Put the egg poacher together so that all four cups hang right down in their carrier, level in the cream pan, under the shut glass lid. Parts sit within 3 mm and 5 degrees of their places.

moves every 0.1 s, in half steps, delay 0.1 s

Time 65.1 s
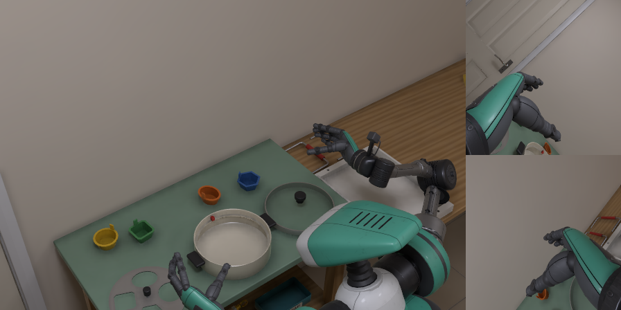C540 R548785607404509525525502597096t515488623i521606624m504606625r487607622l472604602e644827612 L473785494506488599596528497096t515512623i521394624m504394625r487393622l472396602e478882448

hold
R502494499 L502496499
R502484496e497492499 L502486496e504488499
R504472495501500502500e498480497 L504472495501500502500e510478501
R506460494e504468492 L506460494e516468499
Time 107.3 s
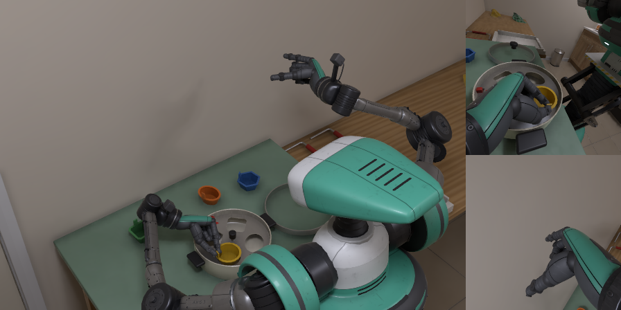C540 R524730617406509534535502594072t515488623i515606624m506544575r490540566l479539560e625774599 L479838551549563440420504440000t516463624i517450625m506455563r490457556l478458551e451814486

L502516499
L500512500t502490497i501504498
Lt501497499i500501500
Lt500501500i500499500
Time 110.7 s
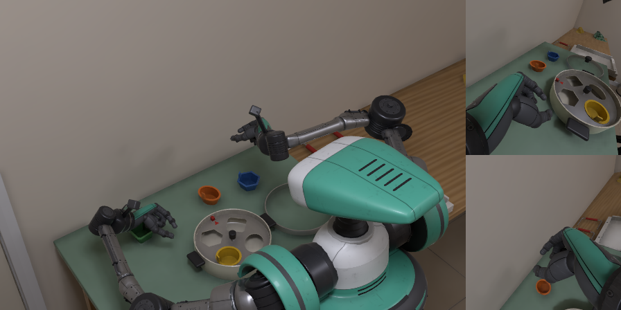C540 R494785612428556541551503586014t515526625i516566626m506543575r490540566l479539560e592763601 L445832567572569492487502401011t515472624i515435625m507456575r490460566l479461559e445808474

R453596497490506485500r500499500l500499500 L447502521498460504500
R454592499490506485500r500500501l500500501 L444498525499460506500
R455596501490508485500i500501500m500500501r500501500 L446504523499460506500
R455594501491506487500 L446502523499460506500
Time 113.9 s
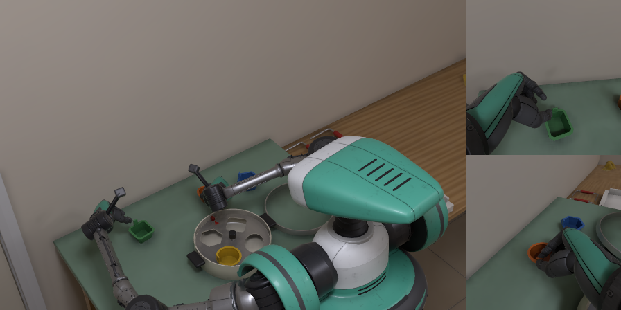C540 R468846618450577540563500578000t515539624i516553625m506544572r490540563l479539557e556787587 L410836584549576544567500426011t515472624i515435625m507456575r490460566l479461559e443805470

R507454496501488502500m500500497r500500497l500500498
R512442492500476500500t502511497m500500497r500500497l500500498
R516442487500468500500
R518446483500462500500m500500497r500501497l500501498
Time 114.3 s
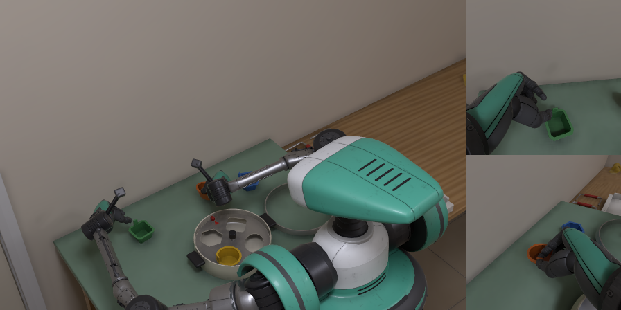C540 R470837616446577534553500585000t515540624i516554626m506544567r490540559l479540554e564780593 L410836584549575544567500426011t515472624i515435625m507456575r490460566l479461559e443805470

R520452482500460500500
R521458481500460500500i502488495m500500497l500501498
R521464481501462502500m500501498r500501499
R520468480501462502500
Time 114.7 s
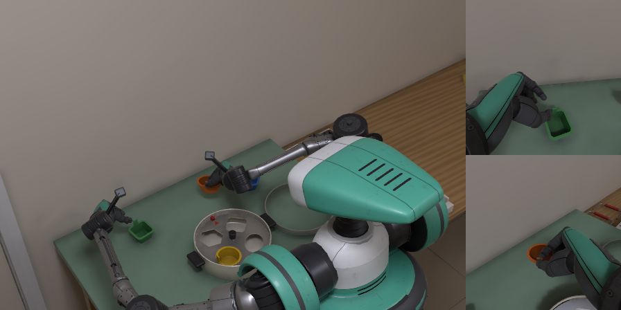C540 R473829613439577520531500595000t515540624i516554626m506544565r490541557l478541552e574774598 L410836584549575544567500426011t515472624i515435625m507456575r490460566l479461559e443805470

R520470480500462500500
R522472479500460500500m500500499r499501499
R523474477500460500500
R525476476500460500500
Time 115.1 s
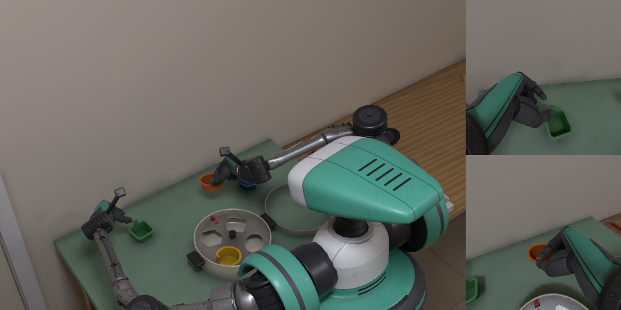C540 R478822607436577501500500600000t515540624i516554626m506545563r490542556l478541551e591770602 L410836584549575544567500426011t515472624i515435625m507456575r490460566l479461559e443805470

R525478476500462500500
R526482474500462500500
R525484472500460500500
R526486471500460500500
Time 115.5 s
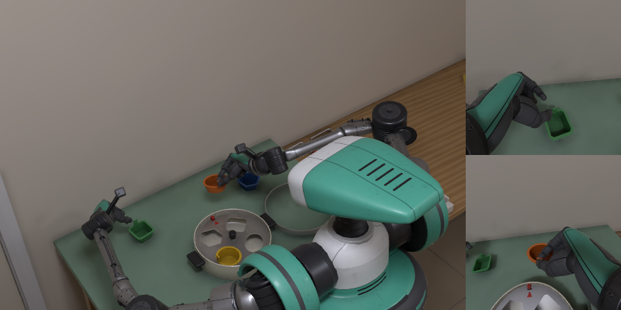C540 R482819602438577485477499597000t515540624i516554626m506545563r490543556l478541551e600769603 L410836584549575544567500426011t515472624i515435625m507456575r490460566l479461559e443805470

R529488471500460500500
R530490469500460500500e548486493
R531492468498460501500e547484491
R532494465500462500500 L500498500
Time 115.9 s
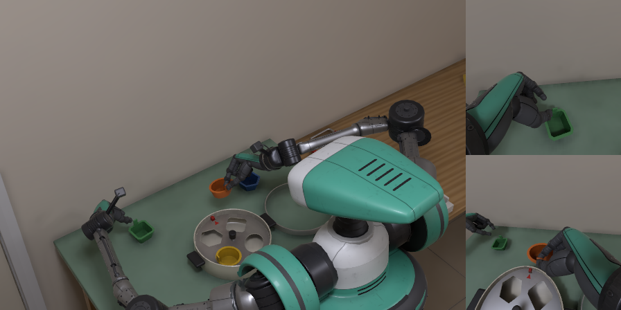C540 R488816595444577468450499587000t515540624i516554626m506545563r490543556l478541551e611767602 L410836584549575544567500426011t515472624i515435625m507456575r490460566l479461559e443805470

R534496464500462500500
R534500461500460500500
R534502461500460500500
R536508457500460500500
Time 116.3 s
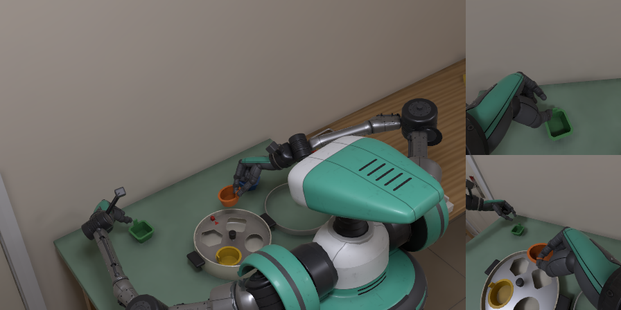C540 R496815587455577454428499570000t515540624i516554626m506545563r490543556l478541551e618765600 L410836584549576544567500426011t515472624i515435625m507456575r490460566l479461559e443805470

R538512456500460500500
R541518454500460500500
R544526450500460500500
R544538450500460500500
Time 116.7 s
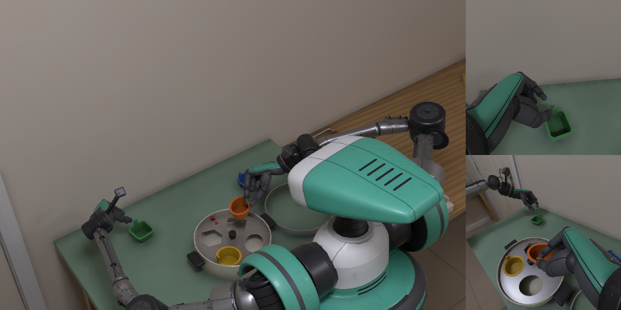C540 R504818578469577444412499548000t515540624i516554626m506545563r490543556l478541551e624768599 L410836584549575544567500426011t515472624i515435625m507456575r490460566l479461559e443805470

R541546454500464500500
R530548466500474500500
R517544479500486500500e498516501
R506528491500494500500
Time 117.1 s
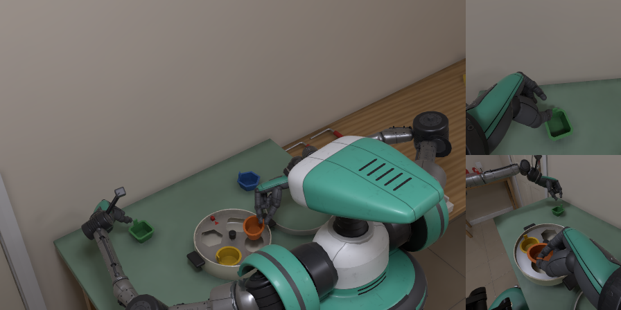C540 R512827568483577438403499526000t515540624i516554626m506545563r490543556l478541551e627775598 L410836584549576544567500426011t515472624i515435625m507456575r490460566l479461559e443805470

hold
hold
hold
R500506500501504502500
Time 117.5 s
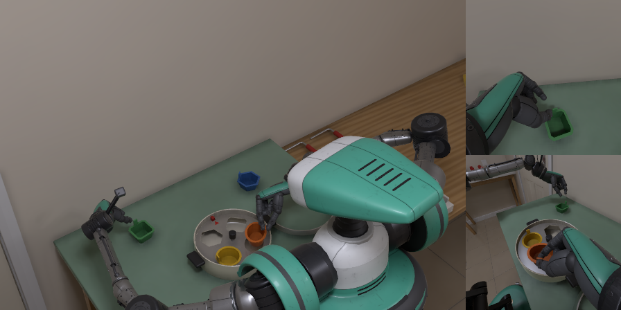C540 R513830567485577438403499523000t515540624i516554626m506545563r490543556l478541551e626776598 L410836584548576544567500426011t515472624i515435625m507456575r490460566l479461559e443805470

R498514501501510504500
R498522501502514506500
R498528501503516508500
R499530498503510505500
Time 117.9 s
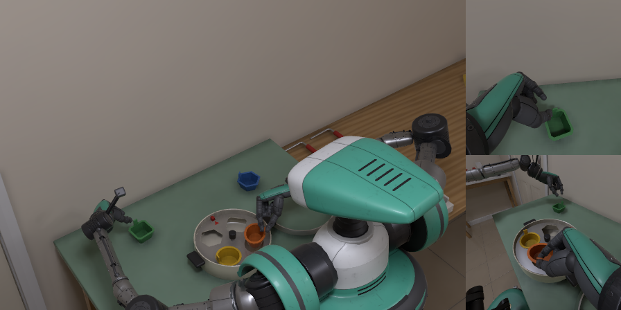C540 R513834567478577440405496530000t515540624i516554626m506545563r490543556l478541551e628777598 L410836584548576544567500426011t515472624i515435625m507456575r490460566l479461559e443805470

R499530498
R500528500500502500500
R500524500
R500516500
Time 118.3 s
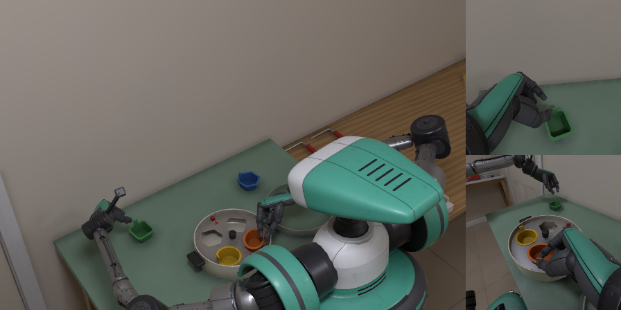C540 R513839567475577441406494533000t515540624i516554626m506545563r490543556l478541551e627778598 L410836584548576544567500426011t515472624i515435625m507456575r490460566l479461559e443805470

R500512500t502508497i502491497
Rt500503499i500497499
R500502500t500499500i500501500
Rt500499500
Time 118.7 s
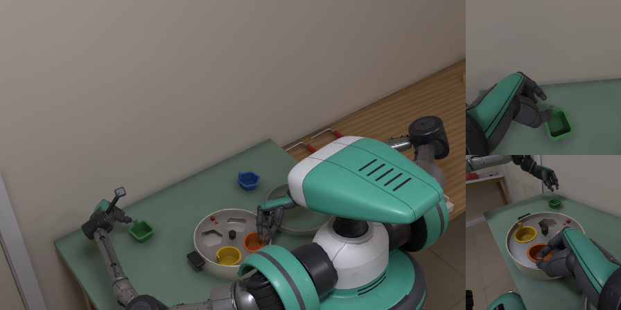C540 R512842567474577441406494533000t515539624i517554626m506545563r490543556l478541551e626779599 L410836584548576544567500426011t515472624i515435625m507456575r490460566l479461559e443805470

Rt500498500i500502500
Rt500498500i499502500
Rt500494500i499506500m500500502r500499501l500499501
Rt500493500r500497503l501498503
Rt499492501m500499507r500498506l501498505
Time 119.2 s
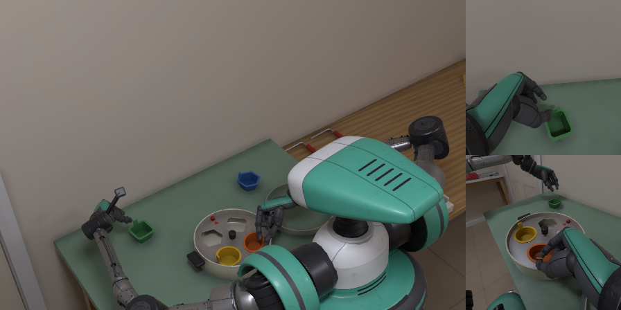C540 R512842567474577441406494533000t515537624i516558626m506545563r490542556l478541551e626779599 L410836584549576544567500426011t515472624i515435625m507456575r490460566l479461559e443805470

Rt499492501m500499504
Rm500498505r500500503
R502500499t498492501m500499504r500500502l500500502
R500500500r500500502
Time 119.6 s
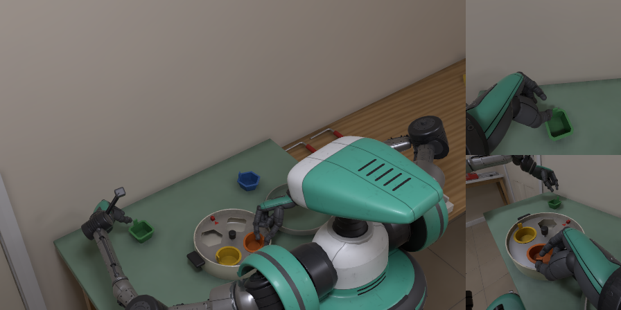C540 R512842567474577441406494534003t516535623i516562626m506543569r490540562l479539556e626779599 L410836584549576544567500426011t515472624i515435625m507456575r490460566l479461559e443805470

R500502500t498492502m500500502r500500502l500500502
Rt498492502m500501502r500500502
R502502499t497493502r500500502l501500502
Rt497493501
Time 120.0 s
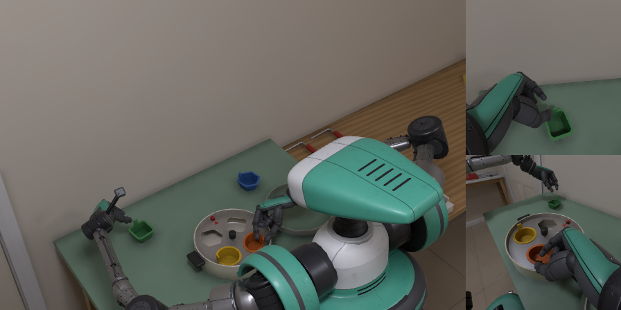C540 R512842568474577441406494534005t516533624i516562626m506543573r490540564l478539558e625779599 L410836584549576544567500426011t515472624i515435625m507456575r490460566l479461559e443805470

R503500501 L503502501
R505494516498500501500t497493501 L509512506
R507486536497502502500 L517522511498500501500
R507482551494506506500t497494501 L517526511
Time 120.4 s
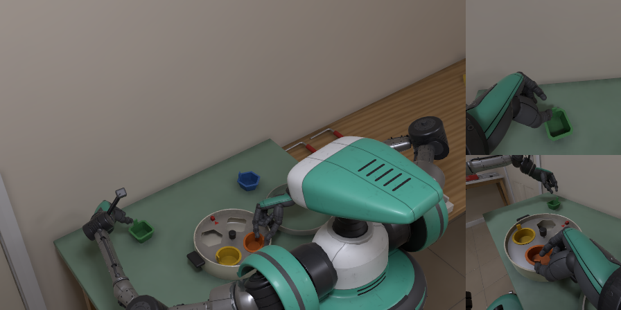C540 R512841571474576441406494534008t515530625i516562626m506543574r490540566l479539560e627780598 L412839585548576544567500426011t515472624i515435625m507456575r490460566l479461559e444806471

R506482556494506506500t497496501 L514522510
R504482557494506506500t498499500e525534486 L511520510t500498500
R503482555494506506500t501504500e526558481 L508518509501500502500t500494500i500504500
R506486556494508506500t502506499e524574475 L506516506
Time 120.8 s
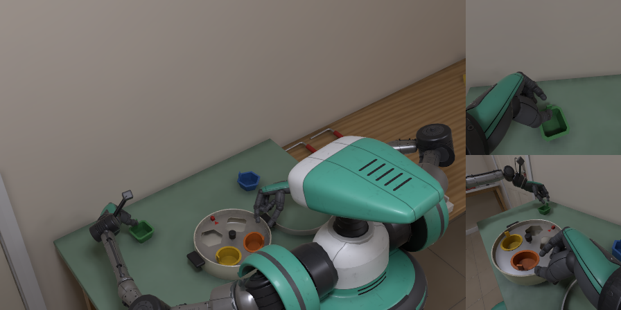C540 R513837581469573439408492538012t513526625i516562626m506543574r490540566l479539560e631783596 L414843587548576544567500426010t515471624i515435625m507456575r490460566l479461559e444807472

R507486558494508506500e516578473 L507512503t500495500i500504500
R507484562494510506500t501503499e509576473 L507510503t500495500i500505500
R509482576493514507500e502580470 Lt500495500
R512480591491518508500e492580469 Lt500495500i500505500
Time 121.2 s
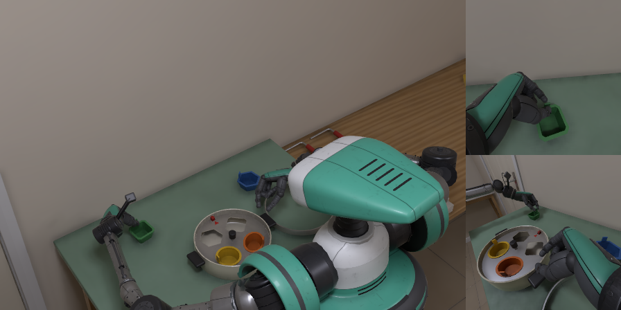C540 R514835593463569439411490544006t514532624i516562626m506543574r490540566l479539560e634799591 L415845588548576544567500426000t515464625i516441625m507456574r490460566l479461559e445808472

R513478599491522508500e487558477 Lt500495500i500505500
R514476601491524508500e486530490 Lt500495500i501505500
R514474601490526507500 Lt500497499i500502499
R513476599490528507500 Lt501493497i501506497m500500499r500500499l500500499
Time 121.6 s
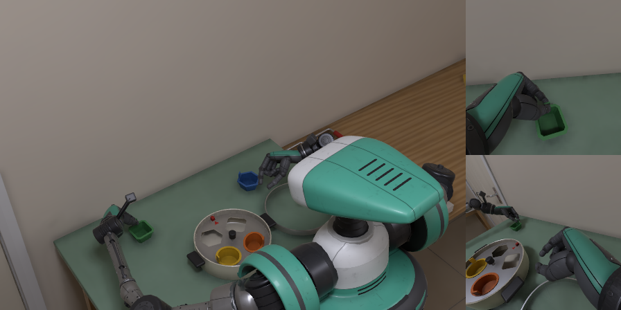C540 R516829616448562441420490559005t515532624i516562626m506543574r490540566l479539560e632811587 L415845588548576544567500426000t515460625i516444626m507456574r490460566l479461559e445808472

R511476598491532504500 Lt501489496i502510496m500500497r500500497l501500497
R514478594491534501500 Lt501488496i502512496
R515478588491534501500 Lt501489496m500500497r500500497l501499497
R515480581491534501500 Lm500500497r500500497
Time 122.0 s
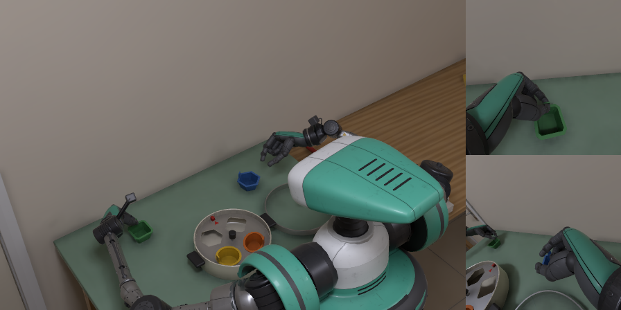C540 R518825634436558449434492575005t515532624i516562626m506543574r490540566l479539560e631809588 L415845588548576544567500426000t515459624i516445626m507456572r490460563l479461557e445808472

R512484573490534499500 Lm500500497l500500498
R511488564492532498500 Lt502489496m500500497r500500497l500500498
R509496547494526499500
R508502531496520501500 Lm500500497r499499497l500499498
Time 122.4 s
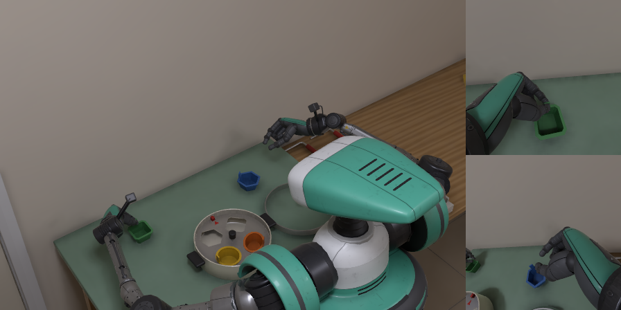C540 R520822649426555462453497588005t515532624i516562626m506543574r490540566l479539560e630807590 L415845588548576544567500426000t515459624i516445626m507456568r491460560l479460554e445808472

R504504514
Lm500500497l500499498
Lm500500497r500499499
hold
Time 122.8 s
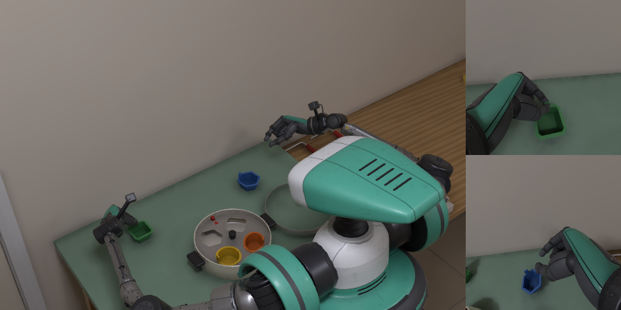C540 R521823652423554466458499591005t515532624i516562626m506543574r490540566l479539560e631806590 L415845588548576544567500426000t515459624i516445626m507456564r490459557l478459551e445808472

L500498500
L507480500500498500500m500499499r500499499
L516460499500496500500
L541442497500488500500
L568436494500478500500
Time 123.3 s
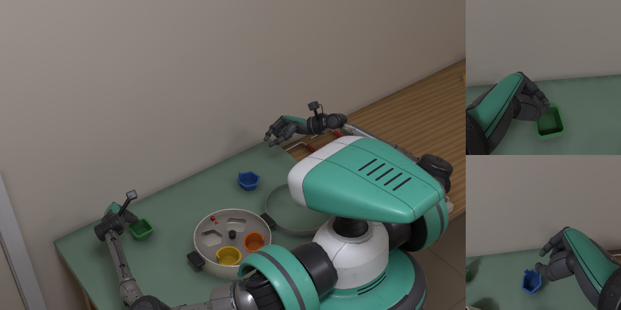C540 R521823652423554466458499591005t515532624i516562626m506543574r490540566l479539560e631806590 L417840588547576545569500428000t515459624i516445626m507455563r490458556l478459551e444806469

L593440492500472500500
L605452493499470498500
L613462493499468498500
L613468493499466498500
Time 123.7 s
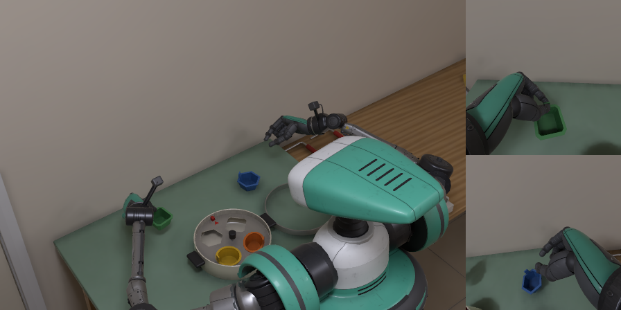C540 R521822652423554466458498591005t515532624i516562626m506543574r490540566l479539560e631806590 L433830587538577552580500440000t515459624i516445626m507455563r490458556l478459551e443804463

L615476494500464500500
L617480495500464500500
L618488494500464500500e523536568
L618496494499464498500e530536583
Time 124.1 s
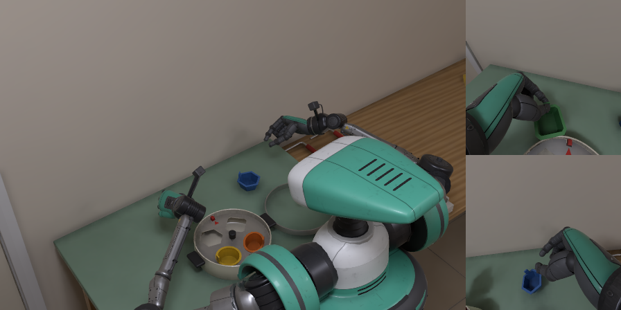C540 R521823652423554466458499591005t515532624i516562626m506543574r490540566l479539560e631806590 L456825586524577560593500462000t515459624i516445626m507455563r490458556l478459551e445809468

L614504495499466498500e540540591
L607514495499468498500e551540589
L579526496500476500500e544534564
R500498500 L548530497498486501500
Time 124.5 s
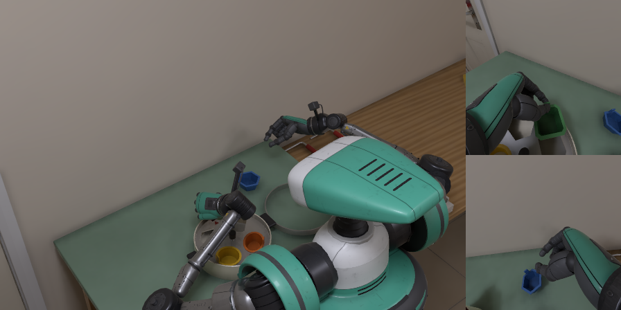C540 R521823652423554466458499591005t515532624i516562626m506543574r490540566l479539560e631806590 L478825585510576564599499486000t515459624i516445626m507455562r490458556l478459551e453817484

L522526497497494499500
hold
hold
hold
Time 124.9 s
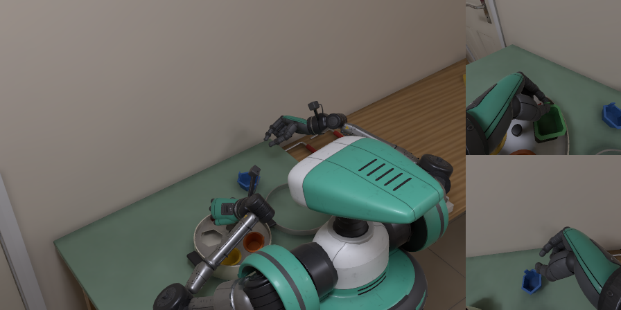C540 R521823652423554466458499591005t515532624i516562626m506543574r490540566l479539560e631806590 L485830585505576564600499493000t515459624i516445626m507455562r490458556l478459551e457821489

L502504499
L501512497499500498500
L501520494
L501524494501500497500
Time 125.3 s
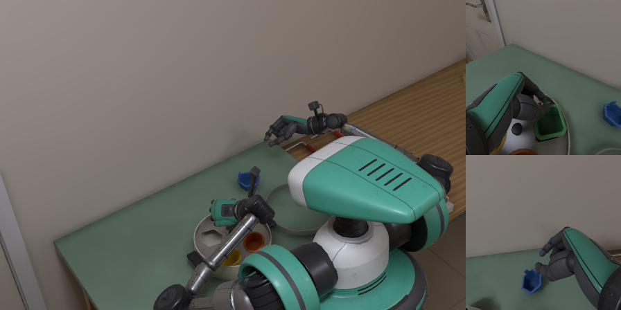C540 R521823652423554466458499591005t515532624i516562626m506543574r490540566l479539560e631806590 L485832584506577564600498493000t515459624i516445626m507455562r490458556l478459551e457821488

L502528496501500497500
L501528497
L500526500
L500520500
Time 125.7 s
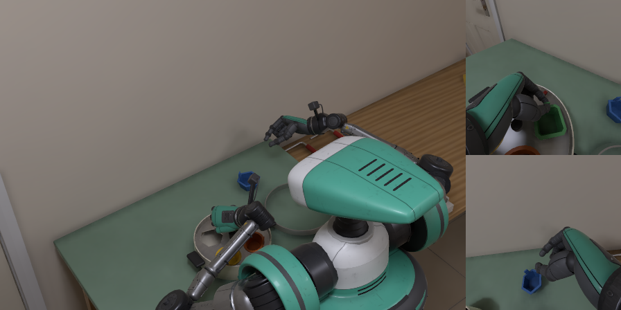C540 R521823652423554466458499591005t515532624i516562626m506543574r490540566l479539560e631806590 L485838584507576564600497493000t515459624i516445626m507455562r490458556l478459551e458823486

L500514500
L500510500t502492497i501508497
L500506500t501497499i501503499
Lt500501500i500499500
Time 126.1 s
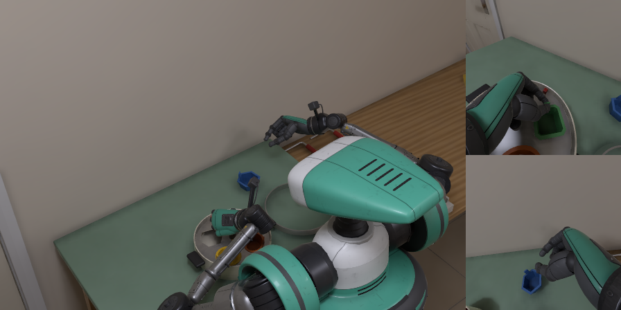C540 R521823652423554466458499591005t515532624i516562626m506543574r490540566l479539560e631806590 L485840584507576564600497493000t515459624i516445625m507455563r490458556l478459551e458824485

Lt500501500i500499500
Lt500502500i499498500
Lt500502500i499498500
Lt500506500i499495500m500500502r500501501l500501501
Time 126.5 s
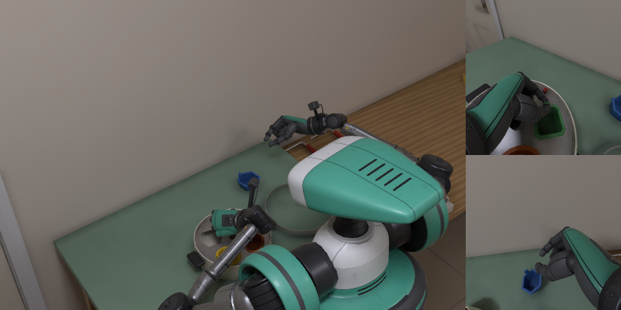C540 R521823652423554466458499591005t515532624i516562626m506543574r490540566l479539560e631806590 L485840584507576564600497493000t514462624i516443626m507455563r490458556l478459551e458824485

Lr500503503l501502503
Lm500501505r500501506l500502505
Li500499500m499502508r500501505
Lm499501505l500500502
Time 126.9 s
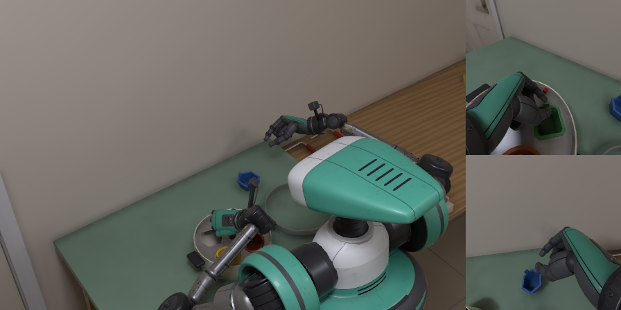C540 R521823652423554466458499591005t515532624i516562626m506543574r490540566l479539560e631806590 L485840584507576564600497493005t514467624i515438626m507456567r490460561l478461555e458824485

Lm500499504r500500502l501500502
Lm500500502r500500502
Lm500500502r500500502l500500502
Lm500500502r500500502l500500502
L501498502m500500502r500500502
L502490513500502500500e499492513
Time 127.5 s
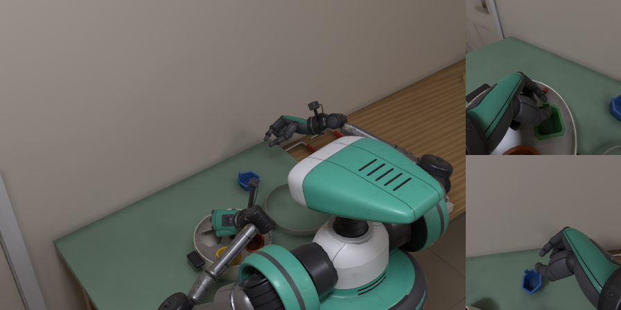C540 R521823652423554466458499591005t515532624i516562626m506543574r490540566l479539560e631806590 L485840584507576564600497493005t514467624i516438626m506456573r490460565l478461558e458824485

L505482533503504501500e501488528
L508478559504506499500e510488544
L512480581504508499500t501503500i500498500e519490555
L512484595506510501500t501505500i500496500e525486560
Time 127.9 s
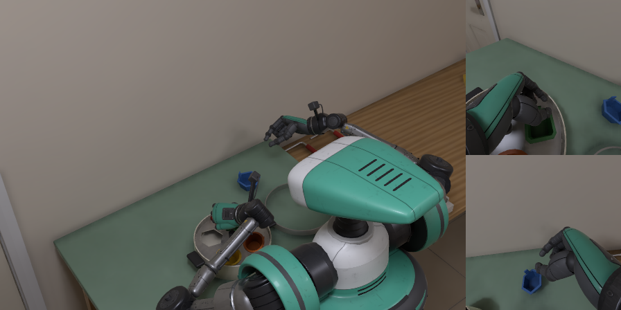C540 R521823652423554466458499591005t515532624i516562626m506543574r490540566l479539560e631806590 L486837590508575565600497490005t514467624i516438626m506456574r490460566l479461559e459823490

L515488600507512500500t500504500e528484561
L515492603507512500500t500502500
L515494603507512500500
L514498598507512500500
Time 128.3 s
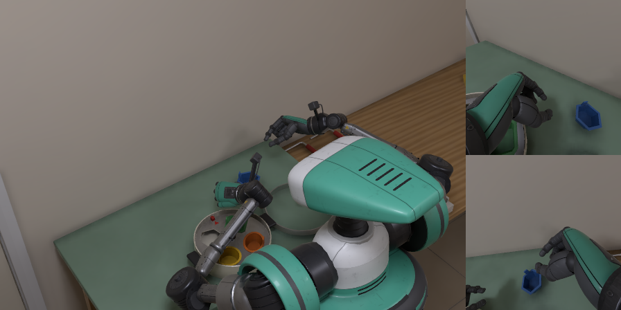C540 R521823652423554466458499591005t515532624i516562626m506543574r490540566l479539560e631806590 L489835611513573567598498483011t515472624i516435626m506456574r490460566l479461559e465819503

L513502589506510501500
L510508570506508501500
L507510548e520486527
L504510524503502501500
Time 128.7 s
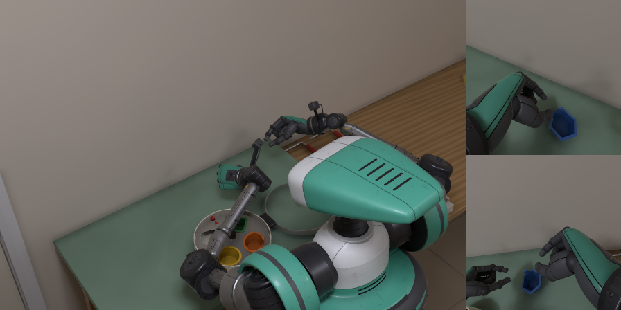C540 R521823652423554466458499591005t515532624i516562626m506543574r490540566l479539560e631806590 L492835629518571568597499476011t515472624i516435626m506456574r490460566l479461559e473816514

hold
hold
hold
L503512508
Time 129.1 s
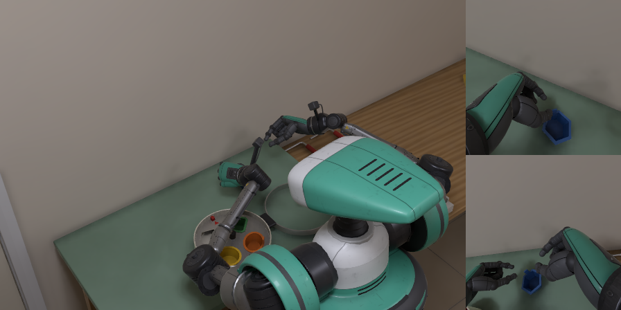C540 R521823652423554466458499591005t515532624i516562626m506543574r490540566l479539560e631806590 L492837632518570569597499475011t515472624i516435626m506456574r490460566l479461559e474815515

L507524517
L511532521
L509532521t500497500i500503500
L507528517t500495500i500506500
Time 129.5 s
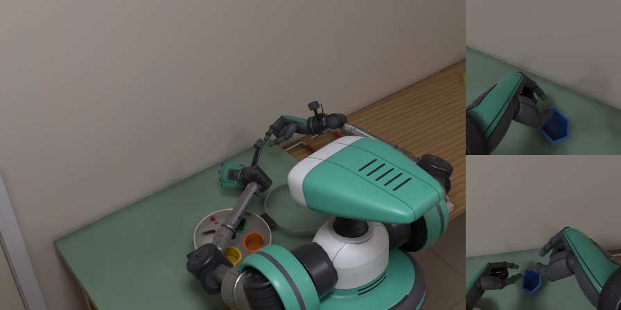C540 R521823652423554466458499591005t515532624i516562626m506543574r490540566l479539560e631806590 L494842636519570569597499475011t515471624i516435626m506456574r490460566l479461559e478816518

L503520512t500495500i500506500
L502512506t500495500i500506500
Lt500496500i501506500
Lt500496500i501506500
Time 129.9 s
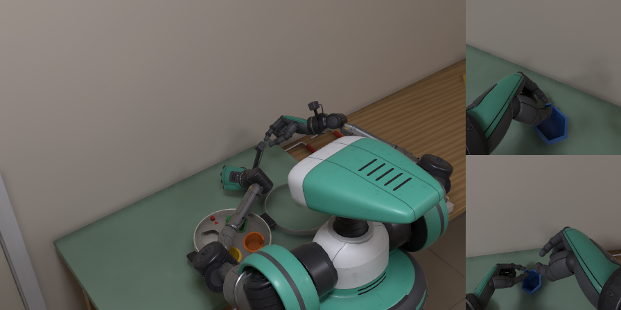C540 R521823652423554466458499591005t515532624i516562626m506543574r490540566l479539560e631806590 L494846638518570569597499475001t515465624i516442626m506456574r490460566l479461559e480816519

Lt500496500i501506499
L500498500t500495500
Lt500498499
Lt500494498i501507498m500500498r500500499l500500499
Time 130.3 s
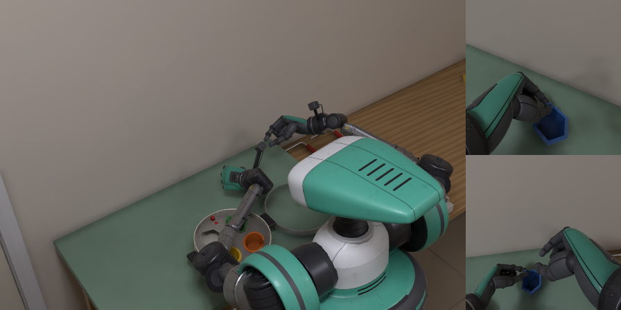C540 R521823652423554466458499591005t515532624i516562626m506543574r490540566l479539560e631806590 L494846638518570569597499475000t515463625i517446626m506456574r490460566l479461559e480816519

Lt501490496i502512496m500500497r500500497l501500497
L499496498t501489496i502513495m500500497
L498480494500502500500t501488496m500500497r500500497l501499497
L494460487500506500500m500500497r500500497
